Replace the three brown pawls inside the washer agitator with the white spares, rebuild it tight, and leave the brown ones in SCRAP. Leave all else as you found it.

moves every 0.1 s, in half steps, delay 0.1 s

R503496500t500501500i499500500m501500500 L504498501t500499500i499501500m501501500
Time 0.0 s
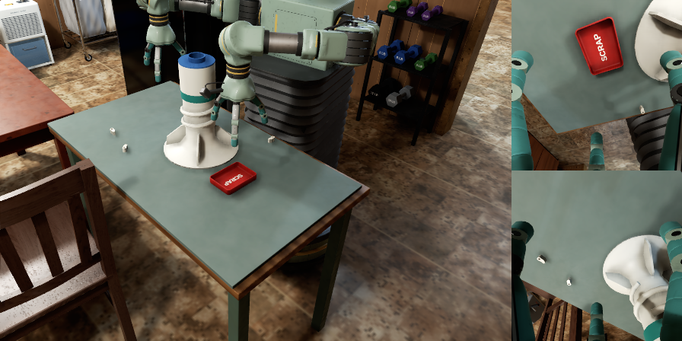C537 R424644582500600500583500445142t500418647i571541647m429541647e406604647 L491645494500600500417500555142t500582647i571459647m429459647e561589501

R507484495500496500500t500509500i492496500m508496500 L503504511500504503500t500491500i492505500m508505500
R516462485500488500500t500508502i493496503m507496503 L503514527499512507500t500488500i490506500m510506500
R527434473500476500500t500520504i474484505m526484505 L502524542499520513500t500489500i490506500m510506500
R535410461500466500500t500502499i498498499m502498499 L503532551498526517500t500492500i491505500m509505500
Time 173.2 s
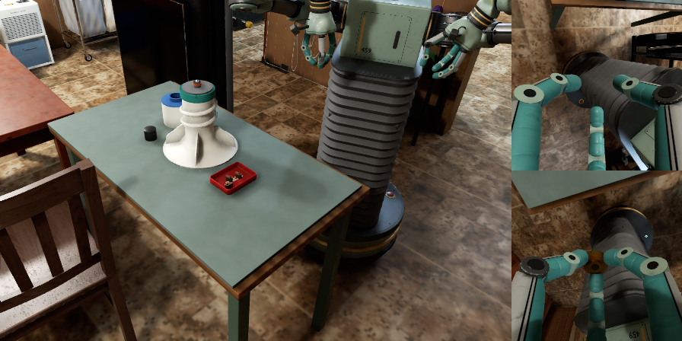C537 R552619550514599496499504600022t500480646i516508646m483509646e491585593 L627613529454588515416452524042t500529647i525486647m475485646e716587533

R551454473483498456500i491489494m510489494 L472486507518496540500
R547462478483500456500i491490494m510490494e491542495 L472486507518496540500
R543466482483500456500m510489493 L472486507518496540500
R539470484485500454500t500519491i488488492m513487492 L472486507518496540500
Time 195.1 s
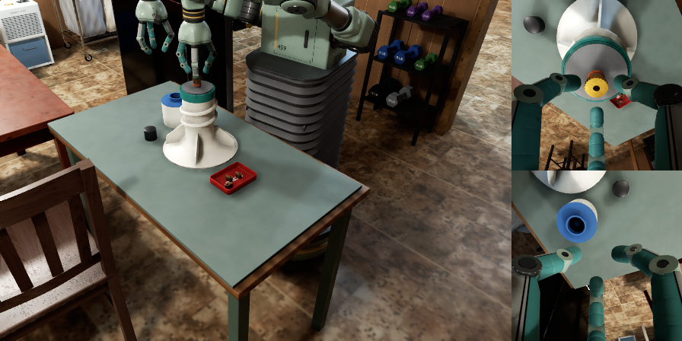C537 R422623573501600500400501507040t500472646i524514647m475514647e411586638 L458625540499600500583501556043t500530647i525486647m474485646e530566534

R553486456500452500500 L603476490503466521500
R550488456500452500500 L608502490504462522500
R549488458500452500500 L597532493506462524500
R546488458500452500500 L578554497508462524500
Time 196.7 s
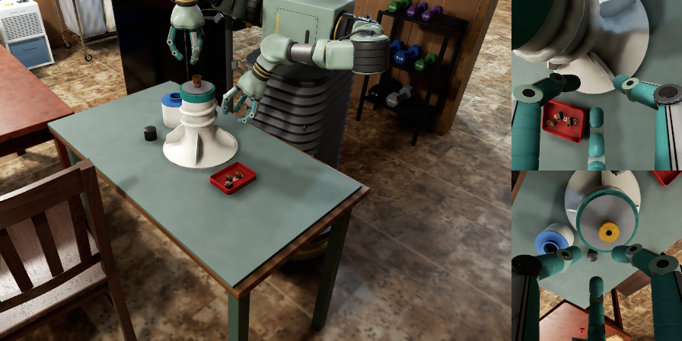C537 R454618543500600500448500414040t500472646i524514647m475514647e426575605 L487662538449586501512506599043t500530647i526485646m474485646e573595499

R516538488499484499500 L507560504509486511500
R506524500
L500510503501496501500
hold
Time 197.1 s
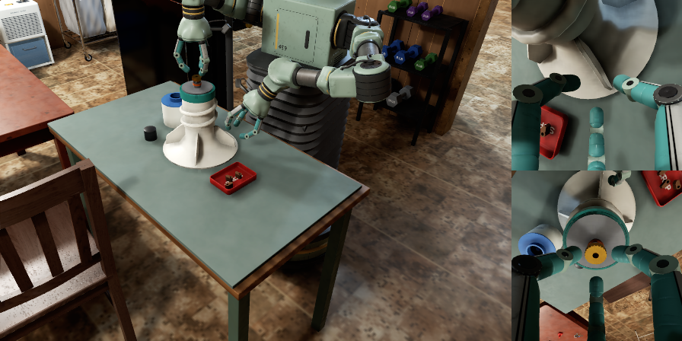C537 R458624539500600500460500408040t500472646i524514647m475514647e427579601 L488674538443582501502499600043t500530647i526485646m474485646e577610497

hold
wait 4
L499496501
hold
R500498503
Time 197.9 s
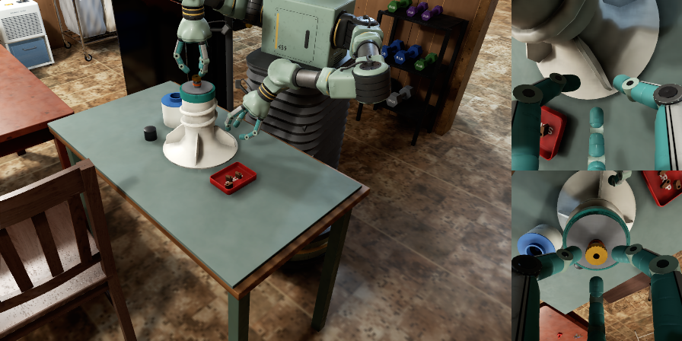C537 R458625540500600500460500408040t500472646i524514647m475514647e427579601 L488675538443582501501499600043t500530647i526485646m474485646e577610497

hold
hold
hold
R503512503 L496508502499500501500
R503526503 L489518501t500497500i498501500m502501500
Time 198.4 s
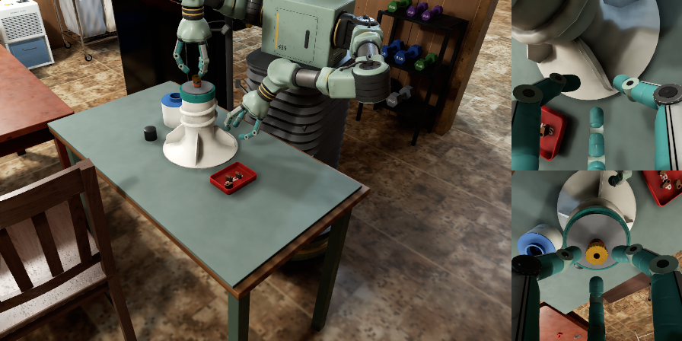C537 R458625540500600500460500408040t500472646i524514647m475514647e427579601 L487674538443582501501499600043t500530647i526485646m474485646e577610497

R503536503501498501500 L480532501t500494498i493504498m507504498
R501536501 L473538500t500498500i498501500m502501500
R501524501 L470540500t500493498i490506497m509505497
R501512501500500500500 L472540502t500502501i501499501m499499501
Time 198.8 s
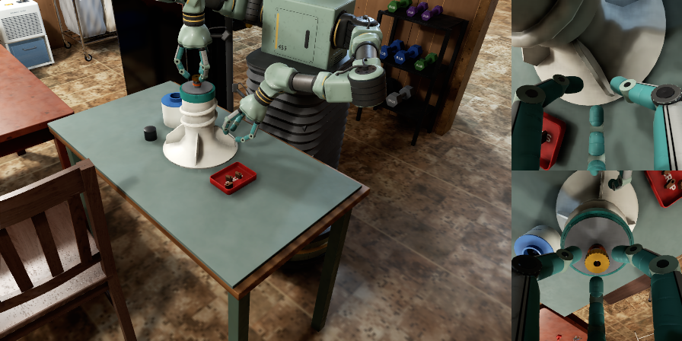C537 R458630540500600500460500408040t500472646i524514647m475514647e426582601 L485679537442582501501500600035t500526646i522487646m478487645e574614498

L482528502t500501501i502499501m498499501
hold
L499502501
Lt500496500i497502500m503502500
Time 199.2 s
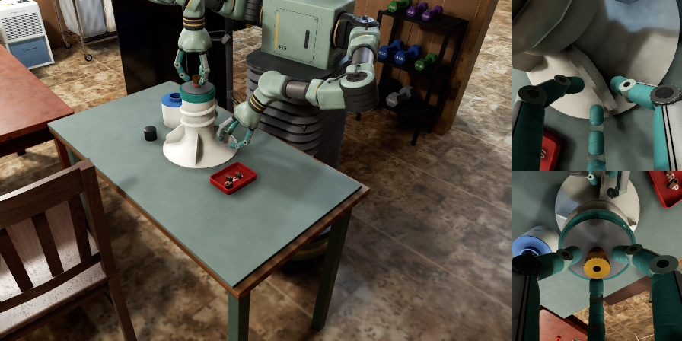C537 R458632540500600501460500408040t500472646i524514647m475514647e425584601 L481684537442582501501500600036t500526647i522487646m478487646e571618499

Lt500495500
Lt500495500i496502500
Lt500495500i496502500m503502500
Lt500495500i496502500m503502500
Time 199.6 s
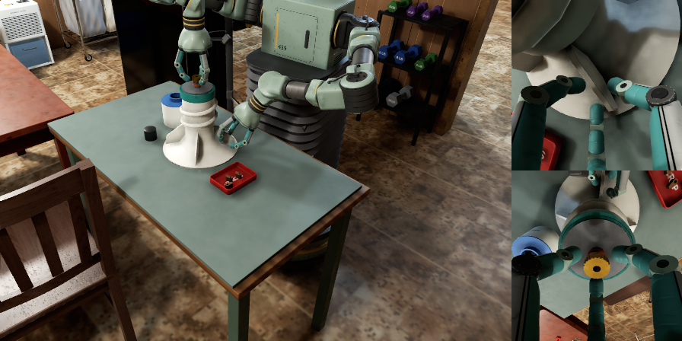C537 R458631540500600500460500408040t500472646i524514647m475514647e425584601 L481684537442582501501500600028t500522647i519489646m480489646e571618499

Lt500495500i496502500m503502500
Lt500495500i496502500m504502500
Lt500500499i496502500
Lt500501499i496503500m504502500
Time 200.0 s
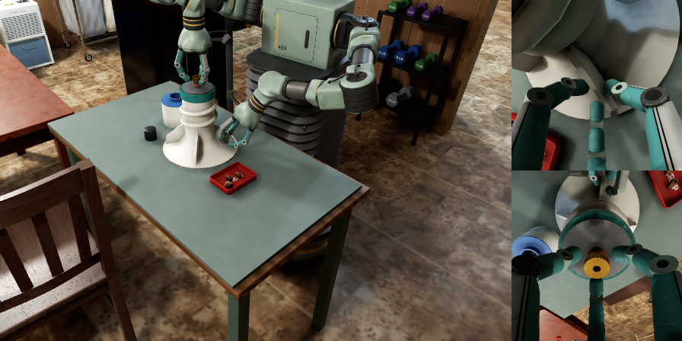C537 R458631540500600500460500408040t500472646i524514647m475514647e425584601 L481684537442582501501500600021t500518647i515491647m483490646e571618499

Li496503500m504502500
Li496503500m504502500
Li495502500m504502500
Li495502500m504502500
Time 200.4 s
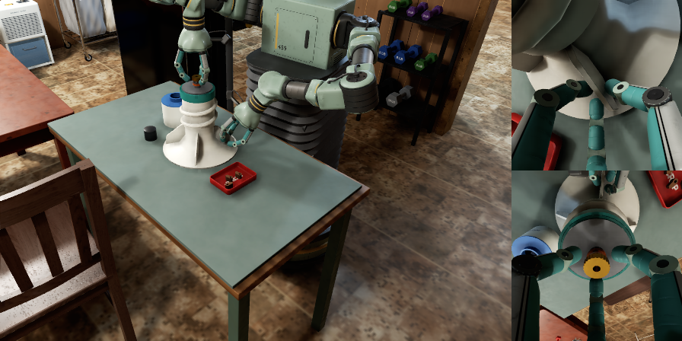C537 R458631540500600501460500408040t500472646i524514647m475514647e425584601 L481684537442582501501500600015t500519646i511494647m488493646e571618499

Li495503500m504502500
Li495503500m504503500
L500498503m504503500
Lm504503500
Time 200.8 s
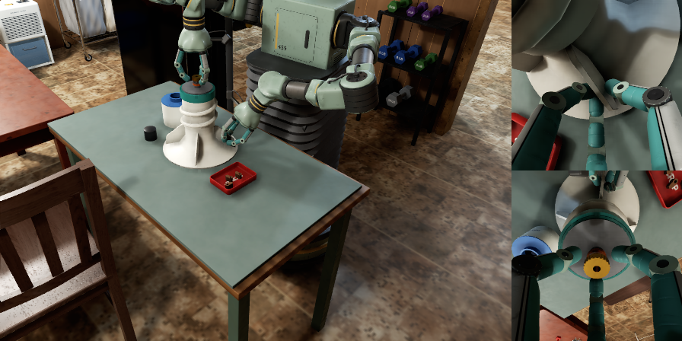C537 R458631540500600500460500408040t500472646i524514647m475514647e425584601 L481684537442582501501500600007t500519646i506497647m492495647e571618499

Lt500498499i496502497m503501498
Lt500490496i486508491m513507492
Lt500482491i476513481m523512482
Lt500478488i470516475m528515477
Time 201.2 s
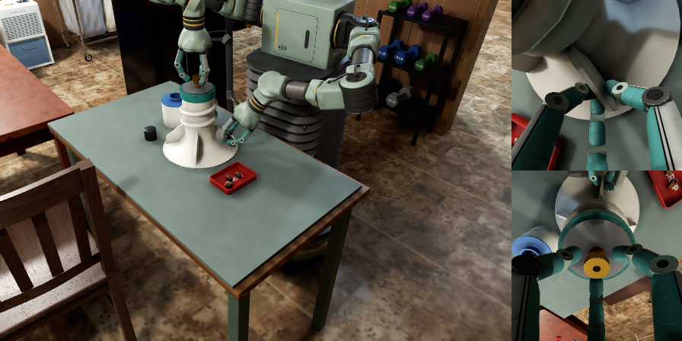C537 R458631540500600500460500408040t500472646i524514647m475514647e425584601 L481684537442582501501500600003t500517646i505499647m493498646e570618499

Li471515475
hold
L503496503
Rt500504500i496498500m504498500
Rt500510500i491495500m505498500
Rt500505500i496498500m505498500
Rt500505500i495498500m505497500
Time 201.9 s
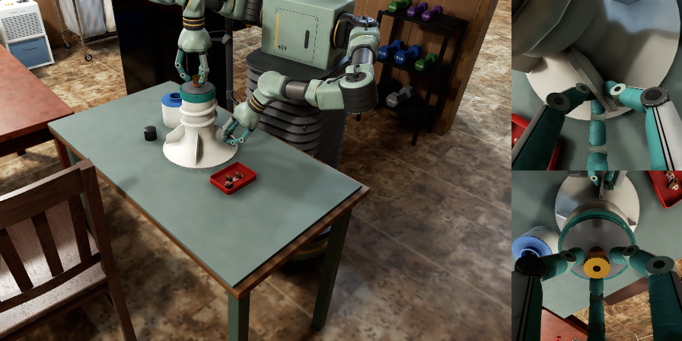C537 R458631540500600501460500408030t500478647i520511647m479512647e425584601 L480684538442582500501500600001t500515645i504499646m494499646e570618499

Rt500500499i497498500m505497500
Rt500505498i493496497m506496497
Rt500512495i485491492m514492492
Rt500517492i479488487m519489488
hold
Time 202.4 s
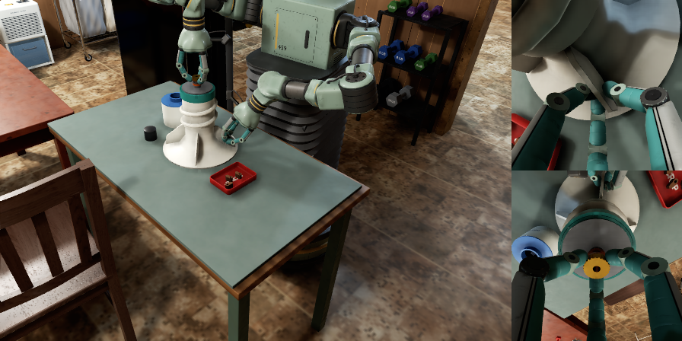C537 R458632540500600501460501408022t500481646i516509646m483509646e425584601 L480684538442582500501500600001t500515645i504499646m494499646e570618499

hold
L503496503
Ri481490489
L503498505
L503500505
L503502505500502500500
L503506503
L503508503
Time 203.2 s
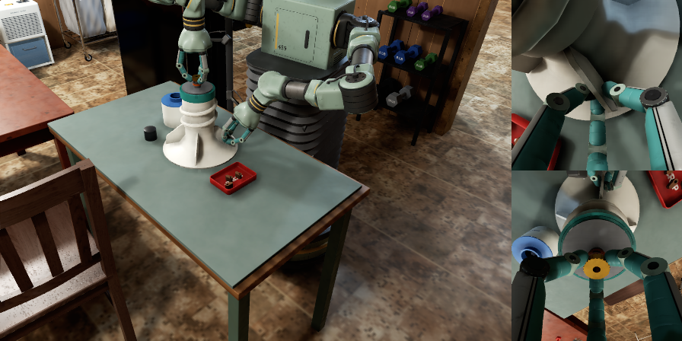C537 R458632540500600501460500408022t500481646i516509646m483509646e425584601 L480685538442582500501500600001t500515645i504499646m494498646e570618499

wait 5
R501494501
hold
hold
R500494503500546500500e500516492
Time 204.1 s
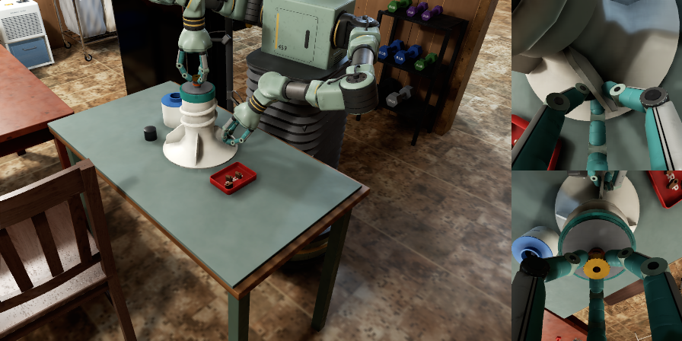C537 R458632540500600501460500408022t500481646i516509646m483509646e425584601 L480685538442581501502500600001t500515645i504499646m494498646e571619499

R500494503499592501500
R500494503499632501500
R501494501499644501500
R501494501500646500500t500516492i478490487m519488488
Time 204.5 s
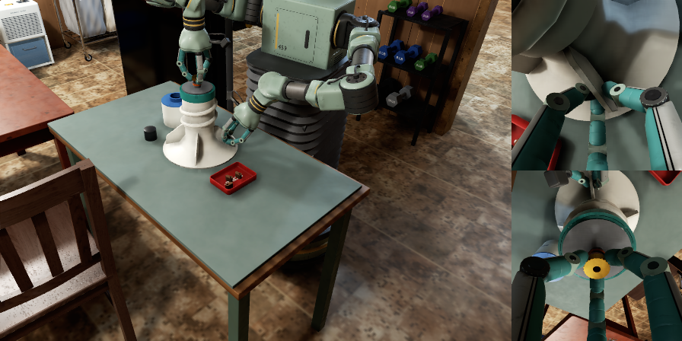C537 R458632540500600500428500430022t500481646i517509646m484510646e425586600 L480685538442581501502500600001t500515645i504499646m494498646e571619499

R501494501500646500500t500518492i477489486m520487487e499528489
R500494503500648500500t500518491i476489485m521486486
R500494503499648501500
R500494503499648501500e501532487
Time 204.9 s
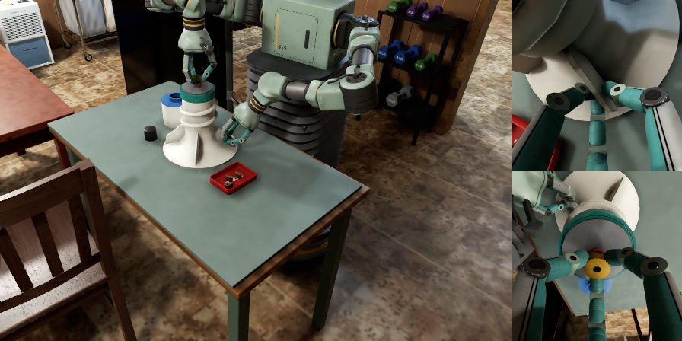C537 R458632539500600501400500505021t500482646i516509646m484510646e425591598 L480685538442581501502500600001t500515645i504499646m494498646e571619499

R502494504499648501500t500519490i475488484m523486485e501524490
R502494504500648500500t500520489i474487482m524485483e502514491
R502494504500648500500e503504494
R503494503500646500500t500521489i473487482m525484483e503498497
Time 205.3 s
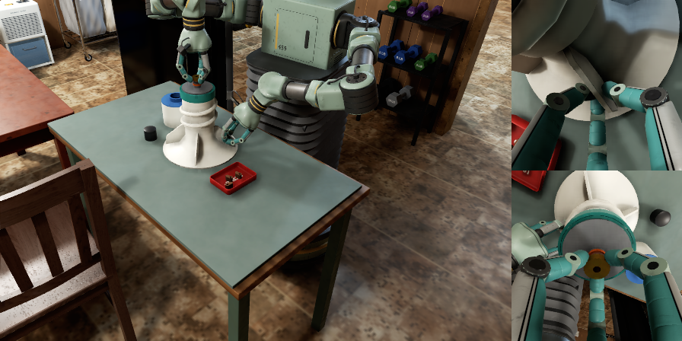C537 R458632539500600500437500578021t500482646i516509646m484510646e424595597 L480685538442581501502500600001t500515645i504499646m494498646e571619499

R503494503500646500500
R503494503500646500500e503498497
R503494503500648500500e503498497
R503494503501648501500e501492501
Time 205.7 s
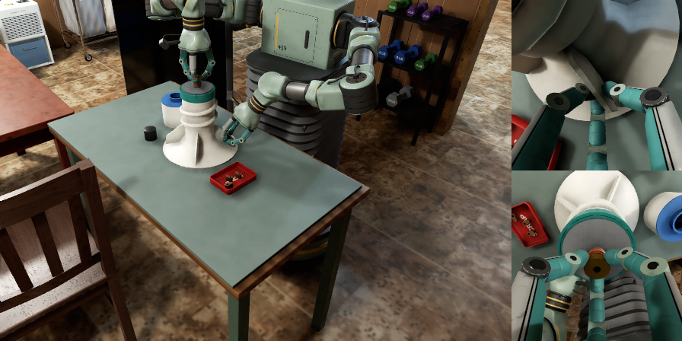C537 R458632540500600500515500599021t500482646i516509646m484510646e424596597 L480685538442581501502500600001t500515645i504499646m494498646e571619499

R503494503501648501500e504494496
R503494503500648500500
R503494503499648501500e501498499
R503494503499646501500
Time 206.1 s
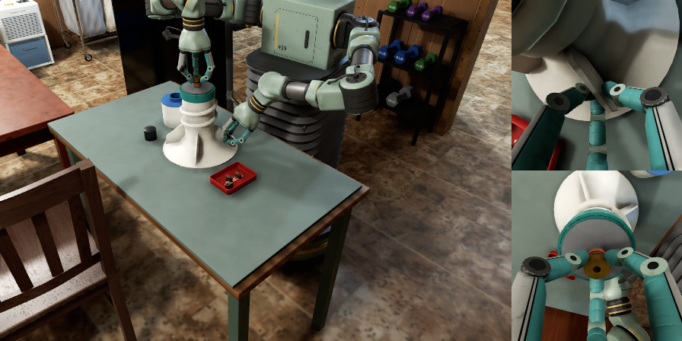C537 R458632540500600501583500555021t500482646i516509646m484510646e424595597 L480685538442581501502500600001t500515645i504499646m494498646e571619499

R504494501500646500500e504494496
R503494500500648500500e503498497
R503494500500648500500e503498497
R503494500500648500500i472488482e503500497
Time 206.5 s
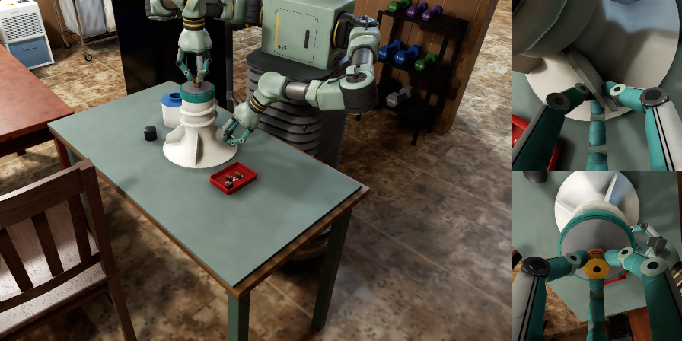C537 R458632540500600500597500476021t500482646i516509646m484510646e424595597 L480685538442581501502500600001t500515645i504499646m494498646e571619499

R503494500500648500500e503500497
R501494501500648500500
R501494501500640500500t500516492i478491488m519487488
R501494501499600501500t500506498i492496497m507495497
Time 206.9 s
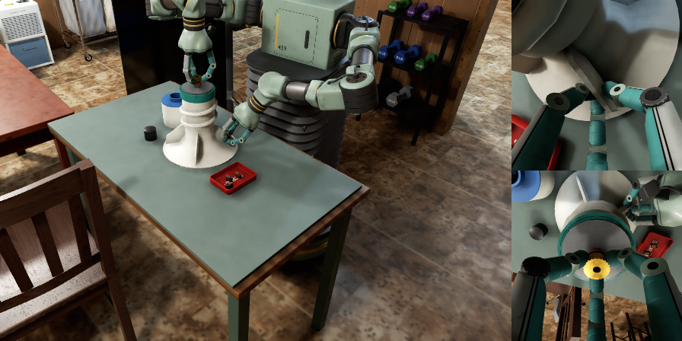C537 R458632540500600501547501412021t500482646i516509646m483509646e425595597 L480685538442581501501500600001t500515645i504499646m494498646e571619499

R501494501499546501500t500499500i501500500m500501500
R501496501500474500500t500498500i502501500m498501500
R501496501500418500500t500497499i502502499m497501499
R500498500500380500500t500497499i503502499m497502499
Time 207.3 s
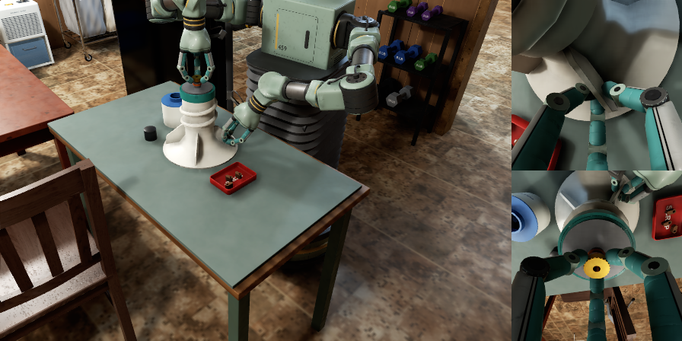C537 R458632540500600500511500401026t500479646i518510646m482511647e425597596 L480685538442581501502500600001t500515645i504499646m494498646e571619499

R501498501500366500500t500497500
R501500501501360499500i503501500
R500498503501360499500t500498501i502501501m498501501
R500498503500360500500t500498501i502501501
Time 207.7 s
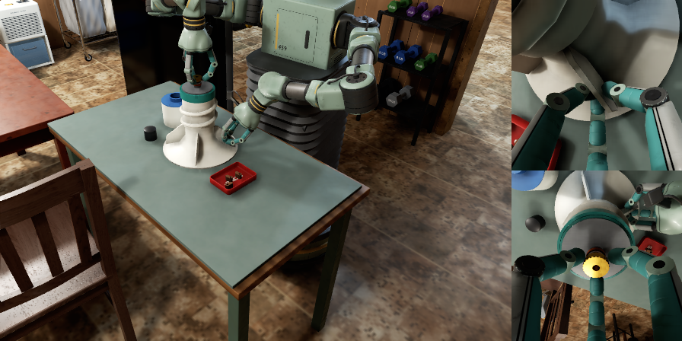C537 R458632540500600500573500432032t500476646i520512645m479512646e425592598 L480685538442581501502500600001t500515645i504499646m494498646e571619499

R500498503500360500500
R501498501500360500500
R501498501500360500500t500499500i501501500e503482503
R501496501500360500500
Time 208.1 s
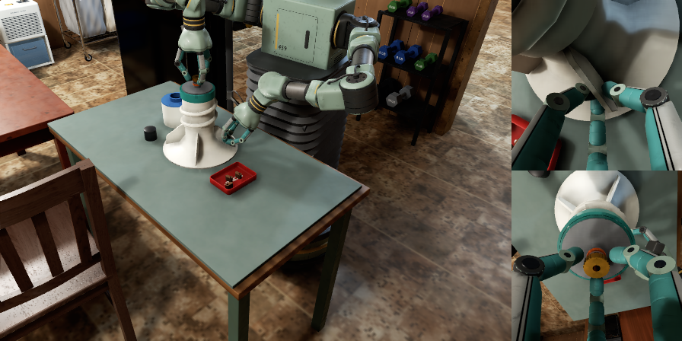C537 R458632540500600500600500504035t500474647i522513646m478513646e425587600 L480685538442581501502500600001t500515645i504499646m494498646e571619499

R501498501500360500500
R501498501500360500500
R501498501500360500500
R500498503501360499500
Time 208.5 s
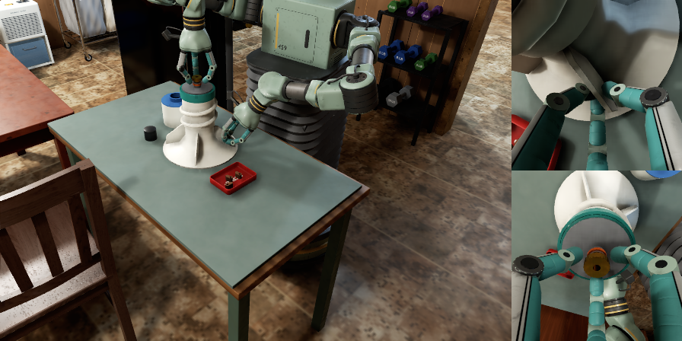C537 R458632540500600500567500574036t500474647i523513646m478513646e425584600 L480685538442581501502500600001t500515645i504499646m494498646e570619499

R500496503500360500500
R501498501500360500500
R501498501500360500500
R501498501501360499500
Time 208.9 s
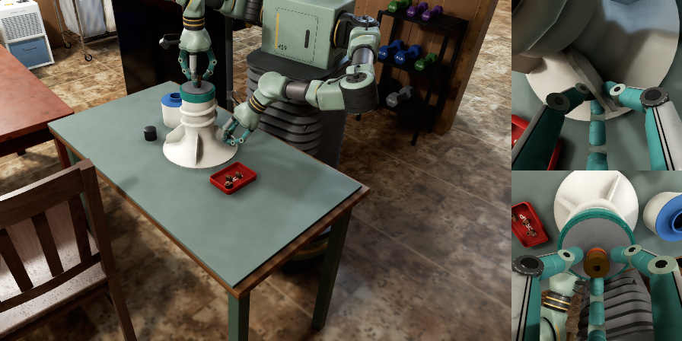C537 R458632540500600500495500600037t500474647i523513646m478513646e426580602 L480685538442581501502500600001t500515645i504499646m494498646e570619499

R501498501501360499500
R501496501500360500500
R501498501500360500500
R500498503500360500500
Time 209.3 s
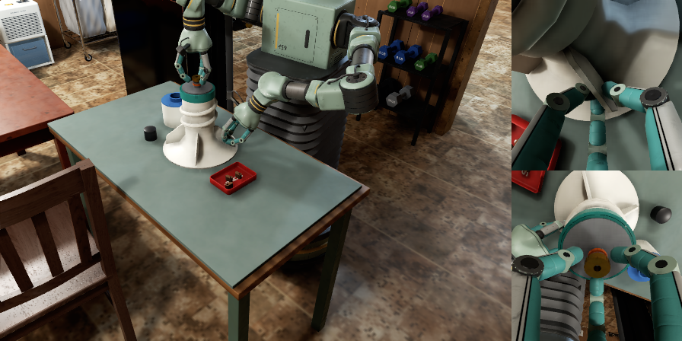C537 R458632540500600501419499559037t500474647i523513646m478513646e427576602 L480685538442581501502500600001t500515645i504499646m494498646e571619499

R500498503501360499500e503496500
R500498503501360499500
R501498501499360499500
R501496501499360499500
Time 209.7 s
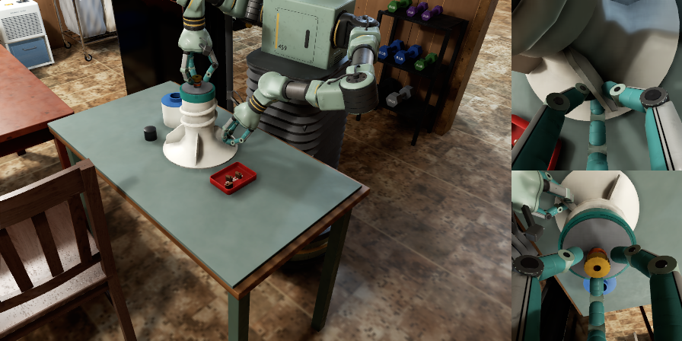C537 R458632540500600501400500493037t500474647i523513646m478513646e428575603 L480685538442581501502500600001t500515645i504499646m494498646e570619499

R501496501500360500500t500505500i497498500m503498500
R500496503500360500500i496498500m504498500
R501498501500366500500t500505500i496498500m504498500
R501498501500402500500t500505500i496498500m504498500
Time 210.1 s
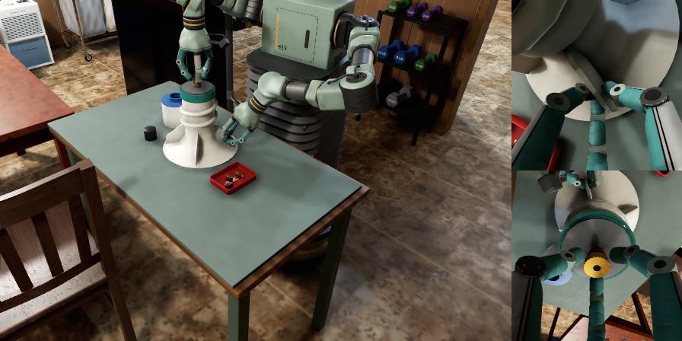C537 R458631540500600500435500424031t500477647i521512646m479512647e428573603 L480685538442581501502500600001t500515645i504499646m494498646e571619499

R501498501500444500500i496498500m504498500
R501498501t500504498i495497498m505497498
Rt500511494i487492493m515492492
Rt500515492i482489489m521489488
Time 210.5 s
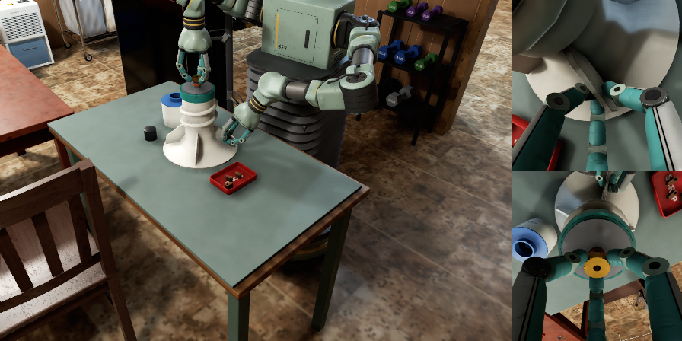C537 R458631540500600500473500404025t500480647i517511647m481510647e429572604 L480685538442581501502500600001t500515645i504499646m494498646e571619499

hold
Ri483489490
Rt500514493
R501496501500524500500
R501496501500566500500
R501496501500606500500
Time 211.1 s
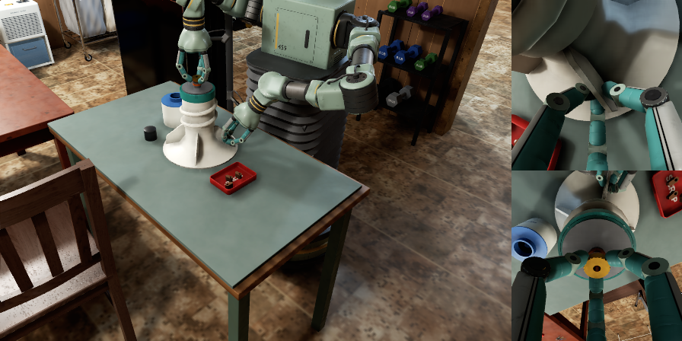C537 R458632540500600500471500404022t500482646i516510645m483509646e429572604 L480685538442581501502500600001t500515645i504499646m494498646e571619499

R501496501500628500500
R501496501500636500500
R501496501499638501500
R501496501499638501500
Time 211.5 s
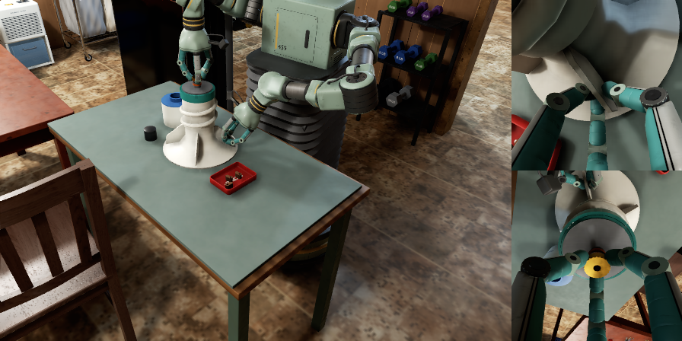C537 R458632540500600501414500448022t500482646i517509645m483510646e428574603 L480685538442581501502500600001t500515645i504499646m494498646e571619499

R501498501499638501500
R501498501500640500500e495522490
R501496501500640500500
R501496501500640500500i481491490
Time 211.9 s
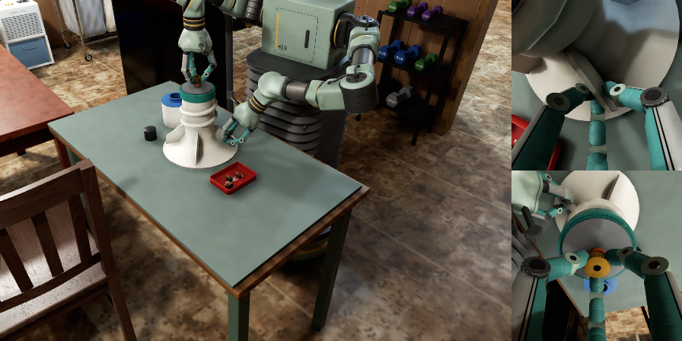C537 R458632540500600500401500514022t500482646i517509646m484510646e427575603 L480685538442581501501500600001t500515645i504499646m494498646e571619499

R501496501500640500500
R501498501499640501500
R501498501499640501500
R501498501500638500500
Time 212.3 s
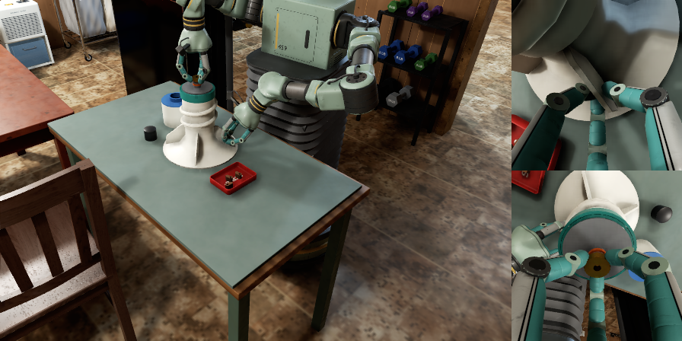C537 R458632540500600500449500586022t500482646i517509646m484510646e426579602 L480685538442581501502500600001t500515645i504499646m494498646e571619499

R501496501500638500500
R500496503500638500500
R500498503500640500500
R500498503500640500500e497526489
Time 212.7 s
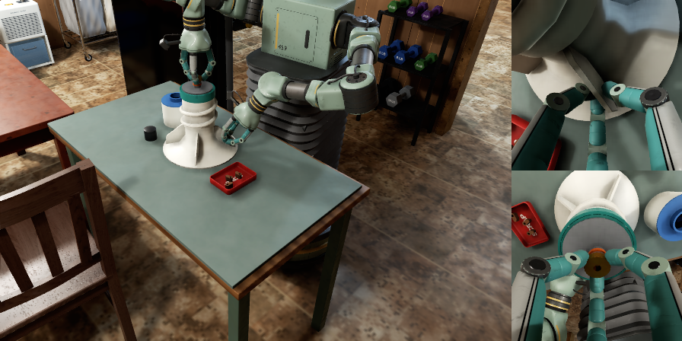C537 R458632540500600500514500599022t500482646i517509646m484510646e426581601 L480685538442581501502500600001t500515645i504499646m494498646e571619499

R500498503500640500500
R500498503500640500500t500515492i480491488m519488488
R502496504500640500500t500514493i481492489m518489489
R502496504500638500500
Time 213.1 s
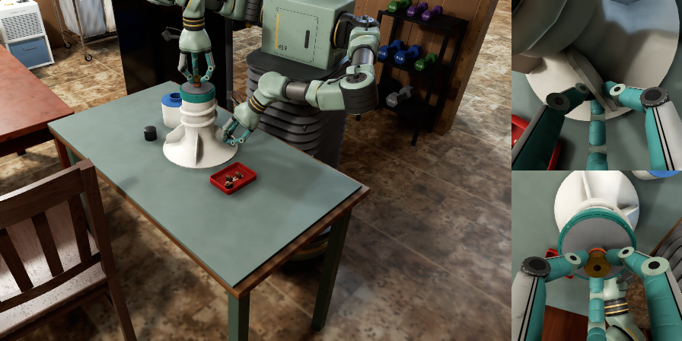C537 R458632539500600500581500559022t500482646i517509646m483509646e425585601 L480685538442581501502500600001t500515645i504499646m494498646e570619499

R503496503500638500500t500515493i480490489m520489488
R503498503501638501500
R503496503501640501500t500514493i482491490m519490489e502532483
R503496503500640500500
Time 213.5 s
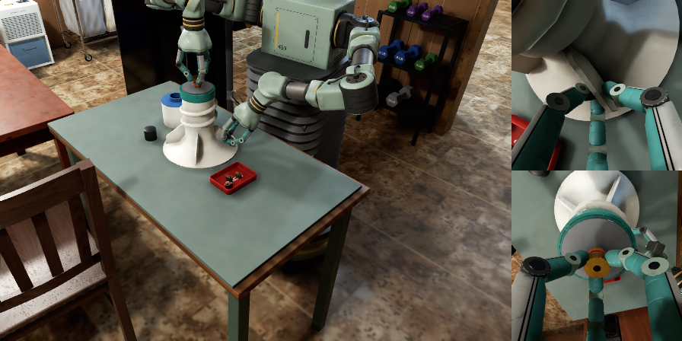C537 R458632540500600500599500485022t500482646i516510645m483509646e424588599 L480685538442581501502500600001t500515645i504499646m494498646e571619499

R503496503500640500500t500516492i479489488m522488487
R501498501500638500500t500519490i477488485m524487484
R501496501500638500500t500521489i474486483m527486482
R501496501500614500500t500511495i486493493m514492492
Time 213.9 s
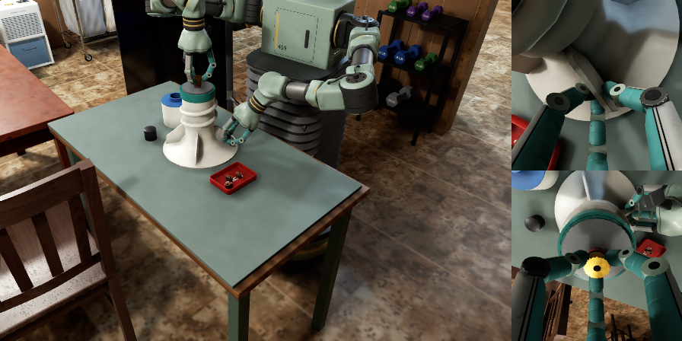C537 R458632540500600500559500419022t500482646i516510645m483509646e424594597 L480685538442581501502500600001t500515645i504499646m494498646e571619499

R503496503499572501500t500499500i499500500m500500501
R503496503500508500500t500498500i501501500m498501500
R503498500500444500500t500497500i502501500m498501500
R501498501500396500500t500497500i503502500m497501500
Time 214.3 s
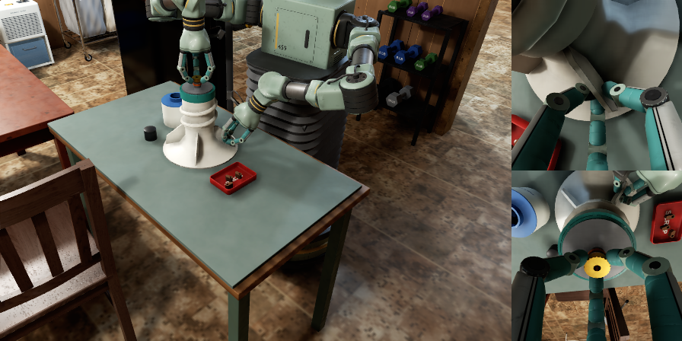C537 R458632540500600500515500401025t500480646i518510646m481510647e424596596 L480685538442581501502500600001t500515645i504499646m494498646e571619499

R501498501500370500500t500497500m498502500
R500498503500362500500i502501500
R501498501500360500500t500497500i502501500m498502500
R501498501500360500500
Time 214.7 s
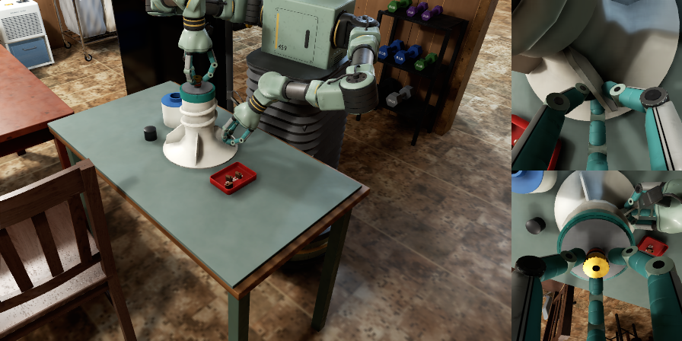C537 R458632540500600500571501430031t500477646i520512646m479511646e424592598 L480685538442581501502500600001t500515645i504499646m494498646e571619499

R501498501500360500500i502501500
R500498503500360500500m499501500
R500498503500360500500t500499500e503480505
R501496501500360500500
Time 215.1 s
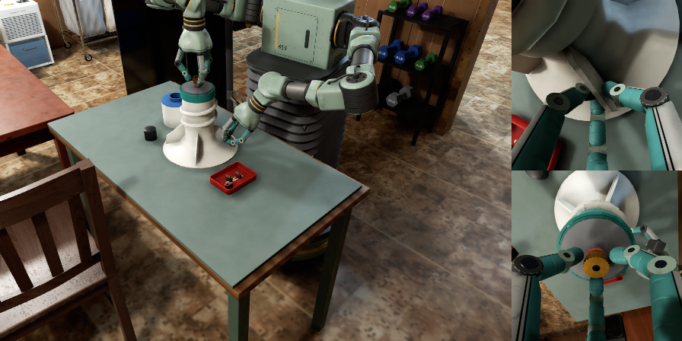C537 R458632540500600500600500501035t500474646i522513646m477513646e425587600 L480685538442581501502500600001t500515645i504499646m494498646e571619499

R501498501500360500500
R501498501501360499500
R501498501501360499500
R500496500500360500500
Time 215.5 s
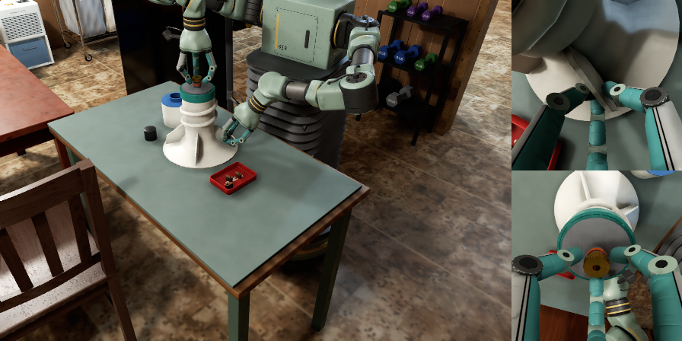C537 R458632540500600500569500572037t500474646i522513646m477513646e425583601 L480685538442581501502500600001t500515645i504499646m494498646e571619499

R501498501500360500500
R501498501500360500500
R501498501500360500500
R500498503500360500500
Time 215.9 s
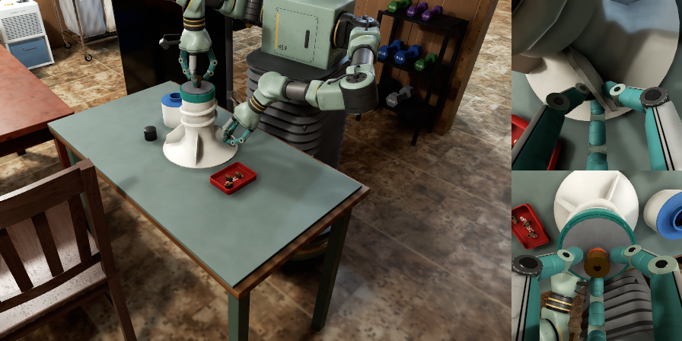C537 R458632540500600501497499600037t500474646i522513646m477513646e426580602 L480685538442581501502500600001t500515645i504499646m494498646e571619499

R500496503500360500500e503494500
R500498503501360499500
R501498501501360499500
R501498501501360499500
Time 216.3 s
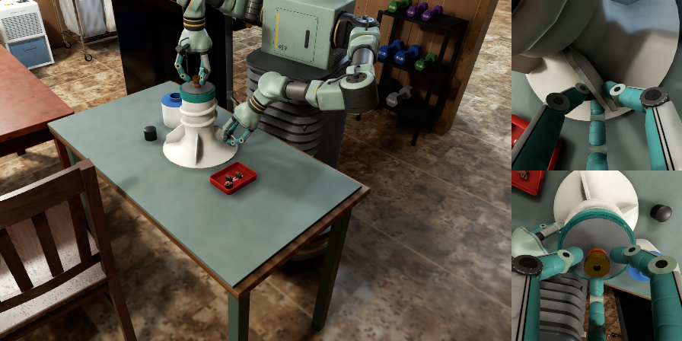C537 R458632540499600500427499568037t500474646i522513646m477513646e427578602 L480685538442581501502500600001t500515645i504499646m494498646e571619499

R501498501500360500500
R501498501499360499500
R500498503500360500500
R501498501500360500500
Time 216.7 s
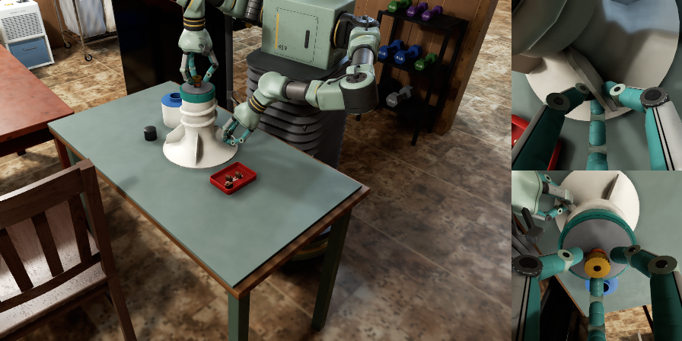C537 R458632540500600500400500496037t500474646i522513646m477513646e428575603 L480685538442581501502500600001t500515645i504499646m494498646e571619499

R501496501500360500500
R501498501500360500500t500504500i497498500m504498500
R501498501501360499500
R500498503501382499500m504498500
